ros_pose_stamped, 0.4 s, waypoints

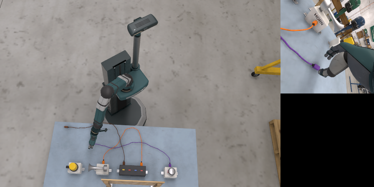R 290 -502 908, -16 -20 -97, 67 -74 4, 48, tips 15 15 124, 24 78 125, 6 78 125. Base. Camera 878 -536 3116, -31 27 -91, 56 83 5
pose: {position: {x: 0.2901, y: -0.5016, z: 0.9084}, orientation: {x: 0.925, y: 0.357, z: -0.113, w: 0.066}}
gripper: {position: 0.0483}
thumb: {thumb_x: 0.0153, thumb_y: 0.0151, thumb_z: 0.1244}
index: {index_x: 0.0240, index_y: 0.0783, index_z: 0.1251}
middle: {middle_x: 0.0063, middle_y: 0.0783, middle_z: 0.1254}
base: {forward: 0.0000, left: 0.0000, turn_left: 0.000}

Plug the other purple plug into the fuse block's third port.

pose: {position: {x: 0.2858, y: -0.5056, z: 0.8960}, orientation: {x: 0.922, y: 0.361, z: -0.122, w: 0.071}}
gripper: {position: 0.0487}
thumb: {thumb_x: 0.0152, thumb_y: 0.0152, thumb_z: 0.1244}
index: {index_x: 0.0240, index_y: 0.0785, index_z: 0.1251}
middle: {middle_x: 0.0063, middle_y: 0.0785, middle_z: 0.1255}
base: {forward: 0.0001, left: 0.0000, turn_left: 0.000}
